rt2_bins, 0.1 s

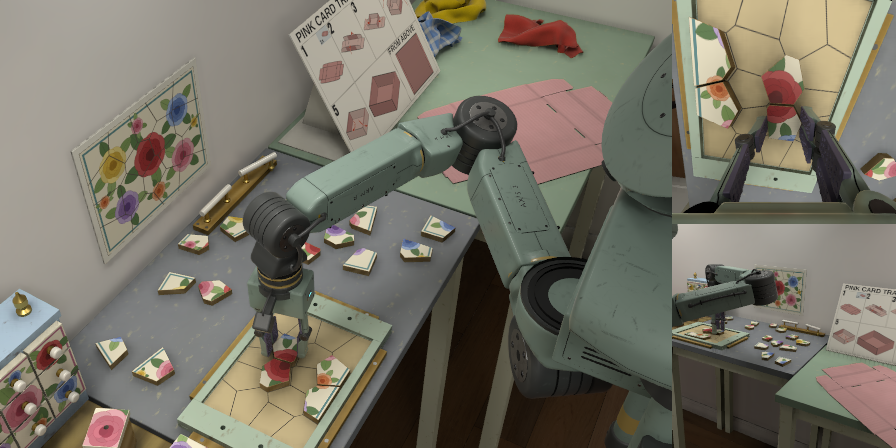R 613 53 37, 0 0 -100, 98 20 0, 41. Base. Camera 176 680 976, 36 -65 -67, -88 -48 -1

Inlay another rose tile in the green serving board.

0 128 128 128 128 128 128 126 128 128 128
